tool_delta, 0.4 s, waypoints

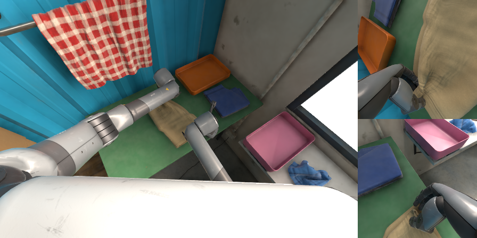R 126 707 340, -35 76 54, 77 57 -29, 27, tips 17 25 123, 25 68 125, 6 68 125, -14 67 121. L -116 707 513, -66 75 8, -70 -57 -44, 28, tips 17 -24 123, 26 -69 124, 6 -69 124, -14 -68 121. Base. Head 2 62. Camera 740, 0 88 47, 100 0 0

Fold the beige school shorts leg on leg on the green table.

R501502497500500500499t500501500i500500500m500500500r500504500 L499497496500500500498t500499500i500501500m500500500r500500500 B500500500 E499499
